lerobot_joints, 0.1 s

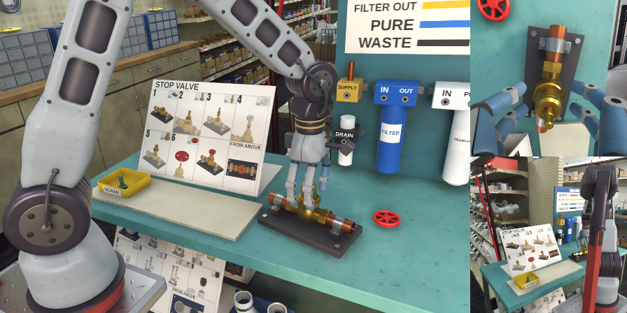R joints 43 22 113 0 45 140, 669 -335 95, 0 0 -100, -100 5 0, 61, tips 18 -38 146, 18 39 147, -18 39 147, -18 -39 147. Torso joints 322. Camera 21 -535 514, 78 46 -43, 47 -88 -7
{"j1.pos": 42.9, "j2.pos": 21.8, "j3.pos": 112.7, "j4.pos": 0.1, "j5.pos": 45.4, "j6.pos": 139.7, "grip.pos": 49, "thumb_x.pos": 18.5, "thumb_y.pos": -38.4, "thumb_z.pos": 146.4, "index_x.pos": 18.4, "index_y.pos": 38.8, "index_z.pos": 146.9, "middle_x.pos": -18.4, "middle_y.pos": 39.1, "middle_z.pos": 146.9, "ring_x.pos": -18.4, "ring_y.pos": -39.1, "ring_z.pos": 146.7, "t1.pos": 322.1}

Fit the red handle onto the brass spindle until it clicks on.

{"j1.pos": 42.9, "j2.pos": 19.3, "j3.pos": 110.9, "j4.pos": 0.1, "j5.pos": 49.7, "j6.pos": 139.7, "grip.pos": 49, "thumb_x.pos": 18.5, "thumb_y.pos": -38.4, "thumb_z.pos": 146.3, "index_x.pos": 18.4, "index_y.pos": 38.7, "index_z.pos": 147.0, "middle_x.pos": -18.4, "middle_y.pos": 39.0, "middle_z.pos": 147.0, "ring_x.pos": -18.4, "ring_y.pos": -39.1, "ring_z.pos": 146.7, "t1.pos": 322.1}
